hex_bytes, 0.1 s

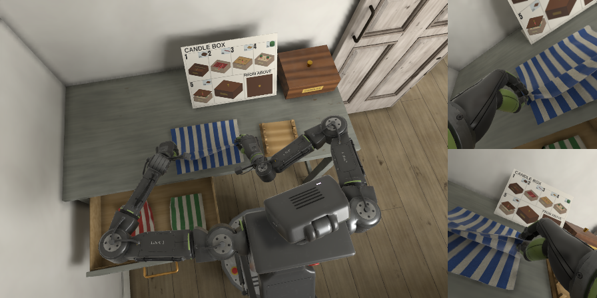R 45 1160 476, -37 85 37, -11 -43 89, 0, tips 18 45 122, 24 56 126, 6 50 123, -10 43 56, -22 42 51. L -227 1155 421, 13 99 -1, 20 -3 -98, 0, tips 16 -43 122, 23 -57 125, 6 -55 124, -10 -43 56, -22 -41 51. Base. Camera 2052, -2 93 36, 100 2 0

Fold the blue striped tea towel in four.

7F379882A800800800FFF8008008008008008008008008008008008008008008007F084C8577F17FF802FFF800800800800800800800800800800800800800800800800800800
